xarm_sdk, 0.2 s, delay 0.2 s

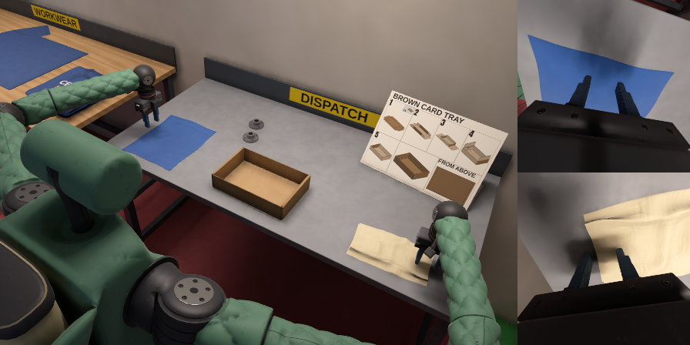R 730 -598 21, -1 1 -100, -14 99 1, 44. L 761 577 66, 0 0 -100, 100 5 0, 45. Base. Camera -215 -585 1054, 64 41 -65, 55 -83 2
right.set_servo_cartesian([730.2, -598.3, 20.6, 179.2, -0.2, -172.2])
right.set_gripper_position(343)
left.set_servo_cartesian([761.3, 577.1, 66.5, -179.7, 0.0, 92.9])
left.set_gripper_position(348)
base.move(0.0, 0.0, 0.0)

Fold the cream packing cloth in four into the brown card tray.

right.set_servo_cartesian([730.2, -598.4, 17.0, 179.2, -0.2, -172.3])
left.set_servo_cartesian([761.3, 577.4, 66.2, -179.7, 0.0, 92.9])
base.move(0.1, 0.0, 0.0)
